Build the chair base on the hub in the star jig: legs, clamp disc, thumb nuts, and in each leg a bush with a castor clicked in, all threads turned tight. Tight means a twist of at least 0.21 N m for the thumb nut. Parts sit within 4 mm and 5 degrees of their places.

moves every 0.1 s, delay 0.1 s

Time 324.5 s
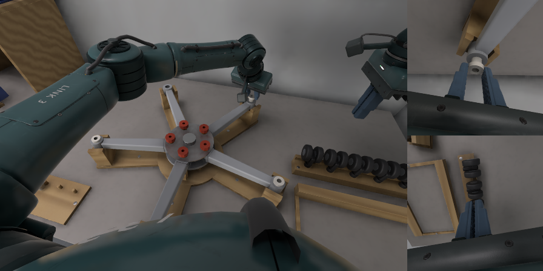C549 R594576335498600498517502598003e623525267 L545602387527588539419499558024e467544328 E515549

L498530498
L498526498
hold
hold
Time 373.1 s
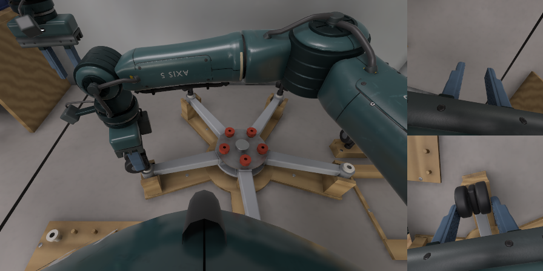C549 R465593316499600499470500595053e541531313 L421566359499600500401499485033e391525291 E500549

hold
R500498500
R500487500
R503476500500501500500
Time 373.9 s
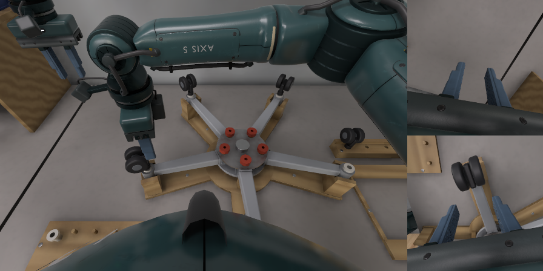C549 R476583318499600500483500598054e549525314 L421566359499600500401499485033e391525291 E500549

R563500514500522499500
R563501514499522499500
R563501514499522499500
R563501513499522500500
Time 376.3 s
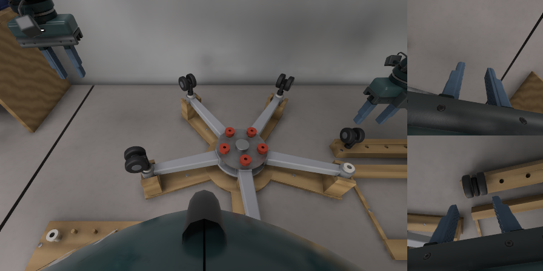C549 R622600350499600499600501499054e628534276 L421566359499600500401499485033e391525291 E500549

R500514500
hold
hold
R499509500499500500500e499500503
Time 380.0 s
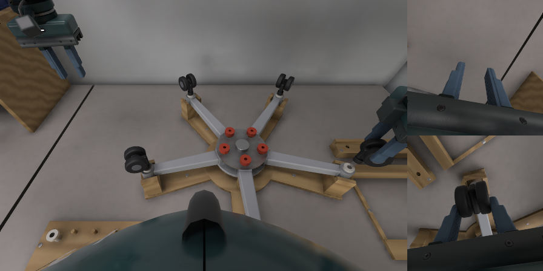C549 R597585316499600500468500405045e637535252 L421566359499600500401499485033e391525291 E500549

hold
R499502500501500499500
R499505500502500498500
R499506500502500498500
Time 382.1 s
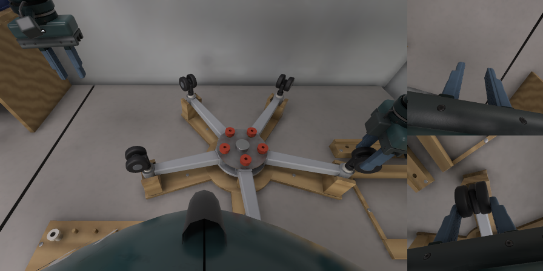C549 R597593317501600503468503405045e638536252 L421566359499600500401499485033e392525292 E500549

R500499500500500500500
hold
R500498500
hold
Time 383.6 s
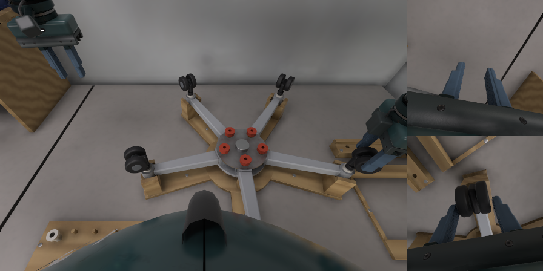C549 R597592316501600502468502405054e637536251 L421566359499600500401499485033e391525291 E500549

R500472500
R500475500
R500484500
hold
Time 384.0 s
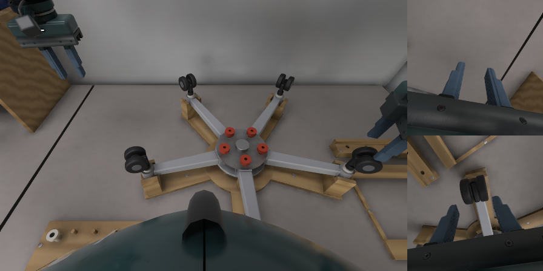C549 R597581316501600503468503405054e637535251 L421566359499600500401499485033e391525291 E500549

R500500500
hold
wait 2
B499498500
B498495500
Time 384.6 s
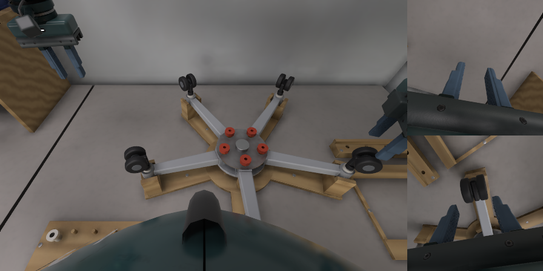C549 R597581316500600502468502405054e637534252 L421566359499600500401499485033e391525291 E500549

B495489500
B492484500
B490478500
B488473499
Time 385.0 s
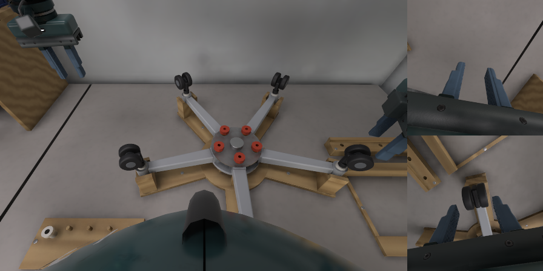C549 R597581316501600502468502405054e636534252 L421566359499600500401499485033e390525292 E500549

B486469499
B485467499
B483464500
B483463500
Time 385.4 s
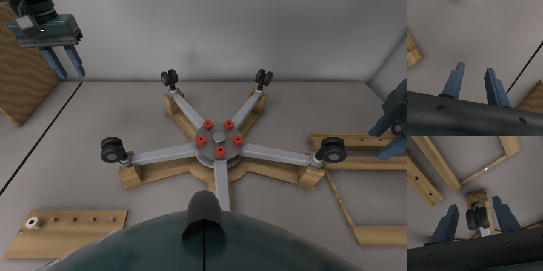C549 R597581316501600502468502405054e635534253 L421566359499600500401499485033e390525292 E500549

B483462500
B483462499
B483464499
B484466499
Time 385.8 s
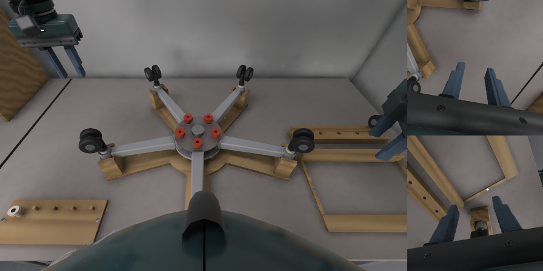C549 R597581316500600502468502405054e635534253 L421566359499600500401499485033e389525292 E500549

B486469500
B488473500
B489477500
B492483500
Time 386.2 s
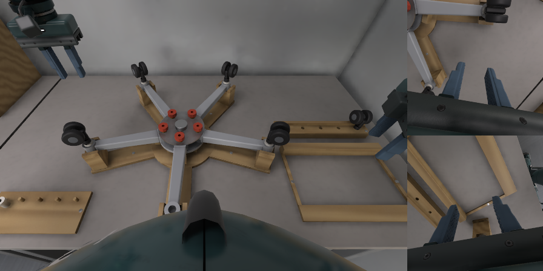C549 R597581316500600502468502405054e636534252 L421566359499600500401499485033e390525292 E500549

B494488500
B497494500
hold
hold
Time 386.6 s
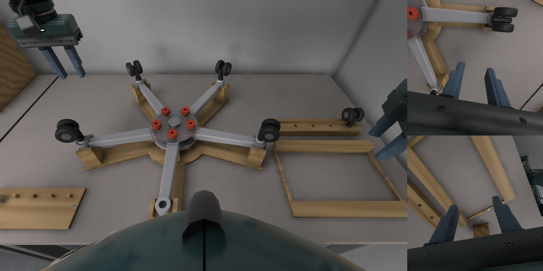C549 R597581316500600502468502405054e637534252 L421566359499600500401499485033e391525292 E500549

hold
hold
R501499501500499500500 L498500498500502500503
R504494509500494500500 L488502488500513500500
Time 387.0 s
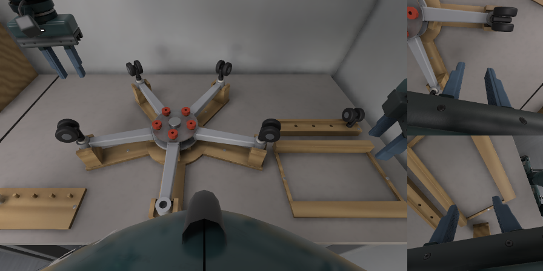C549 R597581316500600502468502405054e637534252 L421566359499600500401499486033e391525291 E500549

R508489520500488500500 L476505477500525500500
R515491537499478500500 L465507467500536500500
R522496550499469500500 L461508462499542500500
R525500558499464500500 L458509459499545500500
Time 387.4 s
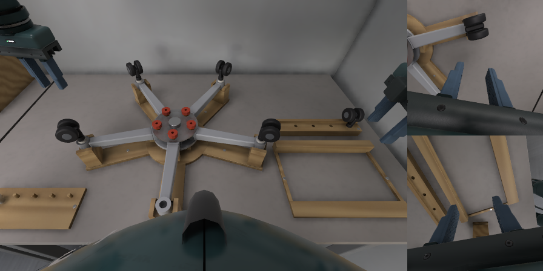C549 R601578327500600501491501400054e636533257 L410568349499600500403499524036e384528283 E500549

R526500560500463499500 L457509458499545500500
R524500557500465499500 L457508459500545500500
R522501551500469500500e477493540 L458508459499545500500
R517506537500477500500 L458508459499546500500
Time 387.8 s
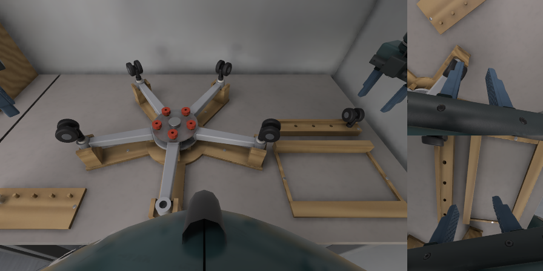C549 R611578350499600500540500408054e629531275 L392572332499600500437499578036e373533263 E500549

R511508523501486499500 L458510459499546500500
R505507509501494499500 L459513460500545500500
L460519461500543500500
L465529466499538500500
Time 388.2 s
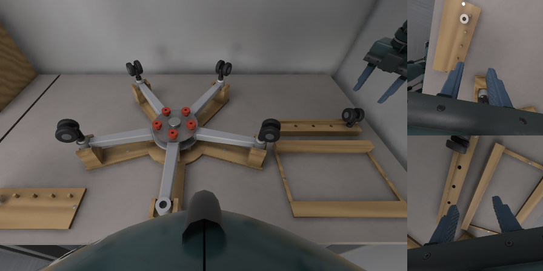C549 R615580359499600500556500417054e623530284 L375577314500600500496500600036e369536243 E500549

R500500500e501500499 L471540472499531500500e501508469
L480550481500521500500
L489555489500513500500
L495555495500506501500
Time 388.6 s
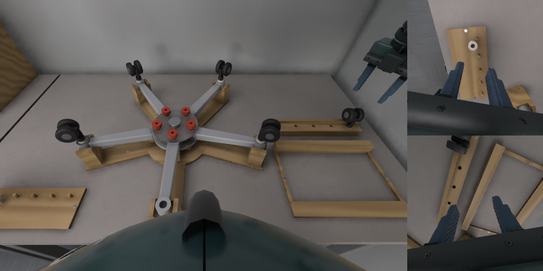C549 R615580359499600500556500417054e623530284 L364594304500600499535501594036e369539230 E500549

L499550498
L500539499
L500526500
L500514500
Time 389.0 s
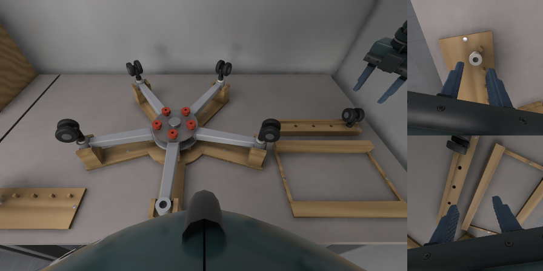C549 R615580359499600500556500417054e623530284 L364613303499600499538501593036e369539231 E500549

hold
hold
hold
L500508501
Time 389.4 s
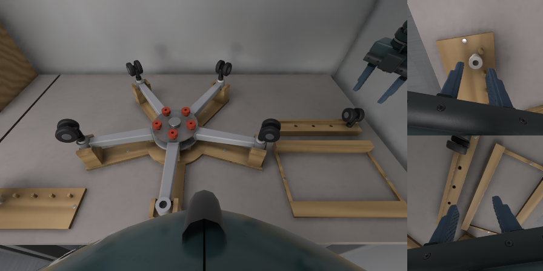C549 R615580359499600500556500417054e623530284 L364615303499600499538501593036e369539232 E500549

L500516501
L500519500
L499516500
L499511500
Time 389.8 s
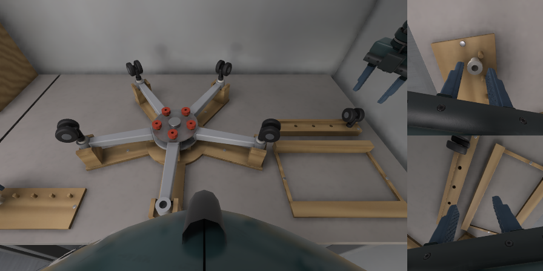C549 R615580359499600500556500417054e623530284 L364621304499600499538501593036e369539234 E500549

hold
hold
L501500500500500500477
hold
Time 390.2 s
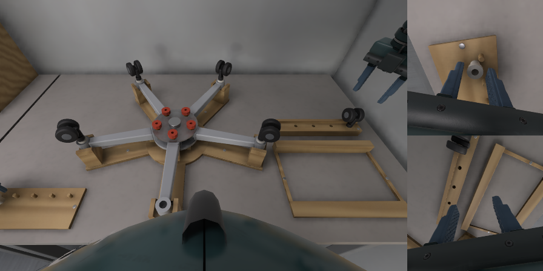C549 R615580359499600500556500417054e623530284 L364623304499600499538501593036e368539235 E500549

L500500500
hold
hold
hold
L500488500
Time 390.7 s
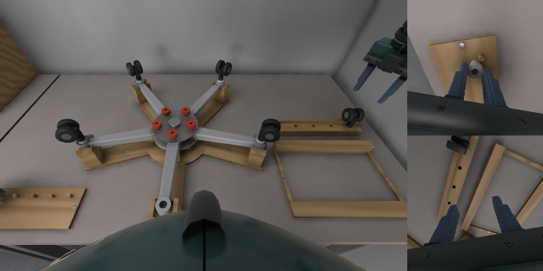C549 R615580359499600500556500417054e623530284 L364623304499600499538501593024e368539235 E500549

L500473500
L502457500
L507449501500501500500e502502488
L520450502499502499500e502504492
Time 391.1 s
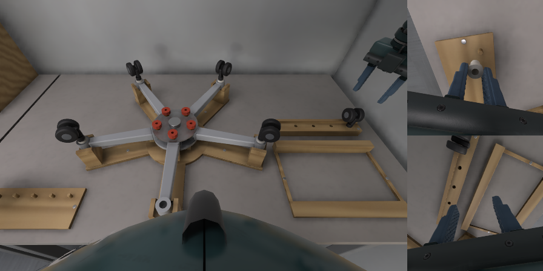C549 R615580359499600500556500417054e623530284 L364613304499600500538501593024e369538231 E500549

L534457503499502499500
L548473503499503500500
R500501500 L557487504500504500500
L560496505500504499500
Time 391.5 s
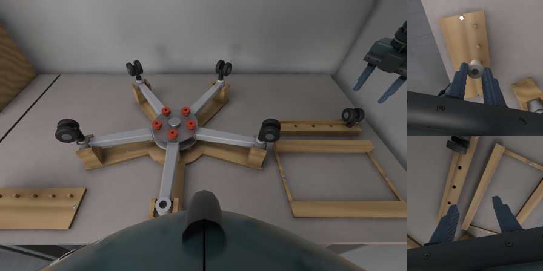C549 R615580359499600500556500417054e623530284 L376596305499600499540501591024e369539230 E500549

L560499505500503499500
L561501504500504499500
L561501504500504499500
L561500504500504499500
